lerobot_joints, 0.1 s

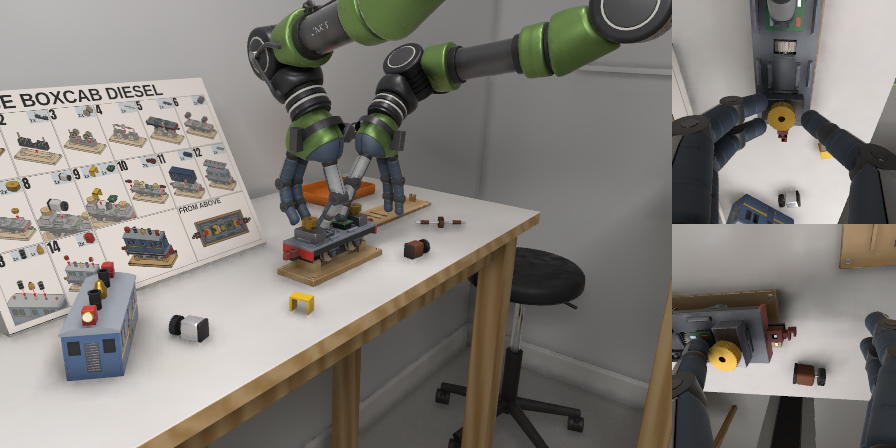R joints -3 17 62 49 -79 84, 555 -95 68, 1 14 -99, -2 -99 -14, 126, tips 0 -76 146, 12 74 147, -12 74 147. L joints -18 33 42 8 -111 14, 553 57 91, 5 0 -100, -100 8 -5, 28, tips 0 23 145, 12 -22 147, -12 -22 147. Torso joints 844. Base. Camera 26 689 351, 58 -76 -31, -79 -61 2
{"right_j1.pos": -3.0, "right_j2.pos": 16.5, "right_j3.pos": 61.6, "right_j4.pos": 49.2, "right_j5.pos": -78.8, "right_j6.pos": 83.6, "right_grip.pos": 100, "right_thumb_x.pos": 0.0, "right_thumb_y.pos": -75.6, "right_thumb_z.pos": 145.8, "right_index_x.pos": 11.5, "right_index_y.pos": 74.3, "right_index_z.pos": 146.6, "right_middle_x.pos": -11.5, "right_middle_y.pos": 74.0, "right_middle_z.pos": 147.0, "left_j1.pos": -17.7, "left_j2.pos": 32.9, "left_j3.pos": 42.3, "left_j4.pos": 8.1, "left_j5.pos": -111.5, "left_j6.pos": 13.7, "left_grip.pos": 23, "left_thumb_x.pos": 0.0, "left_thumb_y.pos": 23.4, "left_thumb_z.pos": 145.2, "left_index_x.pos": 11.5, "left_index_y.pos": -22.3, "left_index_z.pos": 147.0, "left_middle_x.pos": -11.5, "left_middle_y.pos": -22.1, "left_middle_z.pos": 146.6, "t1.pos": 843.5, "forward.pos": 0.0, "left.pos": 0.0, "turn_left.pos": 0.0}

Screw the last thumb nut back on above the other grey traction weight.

{"right_j1.pos": -3.7, "right_j2.pos": 16.6, "right_j3.pos": 61.0, "right_j4.pos": 47.0, "right_j5.pos": -77.7, "right_j6.pos": 84.5, "right_grip.pos": 93, "right_thumb_x.pos": 0.0, "right_thumb_y.pos": -60.6, "right_thumb_z.pos": 150.4, "right_index_x.pos": 11.5, "right_index_y.pos": 74.3, "right_index_z.pos": 146.9, "right_middle_x.pos": -11.5, "right_middle_y.pos": 73.9, "right_middle_z.pos": 147.1, "left_j1.pos": -14.6, "left_j2.pos": 28.7, "left_j3.pos": 49.5, "left_j4.pos": 26.2, "left_j5.pos": -104.8, "left_j6.pos": 46.3, "left_grip.pos": 22, "left_thumb_x.pos": 0.0, "left_thumb_y.pos": 22.7, "left_thumb_z.pos": 145.5, "left_index_x.pos": 11.5, "left_index_y.pos": -22.1, "left_index_z.pos": 147.1, "left_middle_x.pos": -11.5, "left_middle_y.pos": -22.5, "left_middle_z.pos": 146.7, "t1.pos": 842.9, "forward.pos": -0.1, "left.pos": 0.0, "turn_left.pos": 0.0}
